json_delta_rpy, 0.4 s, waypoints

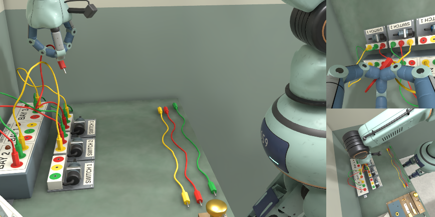R 565 -85 239, -5 -28 -96, 67 70 -24, 1, tips 0 -9 133, 5 3 130, -8 6 133. Base. Camera 455 749 483, -14 -90 -42, -99 15 0

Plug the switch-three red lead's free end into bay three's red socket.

{"arm": {"position": {"x": 56.4, "y": -40.9, "z": -15.9}, "rotation": {"roll": -10.6, "pitch": -7.6, "yaw": -9.9}, "grip": 0.00, "thumb": {"thumb_x": 0.0, "thumb_y": 7.7, "thumb_z": -5.3}, "index": {"index_x": -6.9, "index_y": -4.1, "index_z": -5.1}, "middle": {"middle_x": 9.9, "middle_y": -7.2, "middle_z": -8.2}}, "base": {"forward": -0.2, "left": -0.2, "turn_left": -0.1}}
